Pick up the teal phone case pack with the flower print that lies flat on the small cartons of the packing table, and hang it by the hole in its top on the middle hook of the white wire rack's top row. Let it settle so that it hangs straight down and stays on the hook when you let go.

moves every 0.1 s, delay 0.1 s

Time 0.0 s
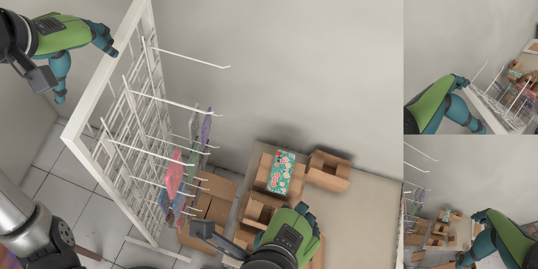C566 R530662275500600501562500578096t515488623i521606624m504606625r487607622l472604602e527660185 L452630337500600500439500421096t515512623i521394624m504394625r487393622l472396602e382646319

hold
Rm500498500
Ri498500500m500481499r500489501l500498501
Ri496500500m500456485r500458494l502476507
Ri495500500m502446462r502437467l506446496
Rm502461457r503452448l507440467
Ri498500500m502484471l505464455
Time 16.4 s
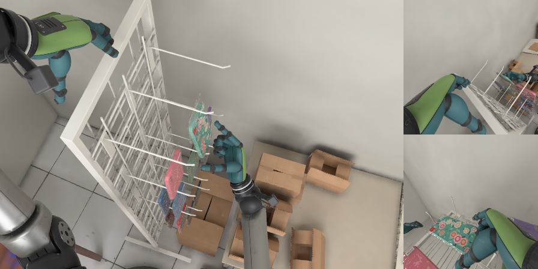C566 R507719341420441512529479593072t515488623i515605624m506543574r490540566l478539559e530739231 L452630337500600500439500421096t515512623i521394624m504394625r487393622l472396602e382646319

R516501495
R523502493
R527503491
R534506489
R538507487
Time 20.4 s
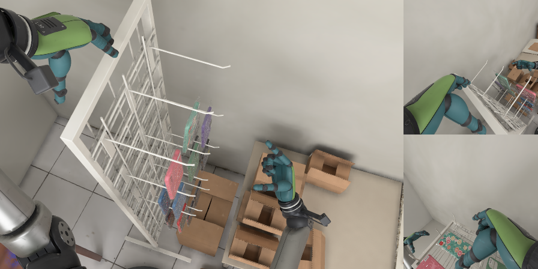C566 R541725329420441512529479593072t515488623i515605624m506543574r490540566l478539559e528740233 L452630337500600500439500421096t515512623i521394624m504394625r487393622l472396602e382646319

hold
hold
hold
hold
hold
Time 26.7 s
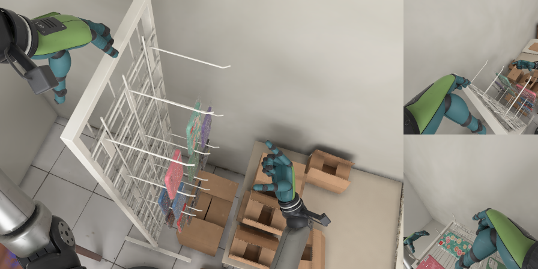C566 R541725329420441512529479593072t515488623i515605624m506543574r490540566l478539559e528740233 L452630337500600500439500421096t515512623i521394624m504394625r487393622l472396602e382646319

hold
hold
hold
hold
hold
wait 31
done
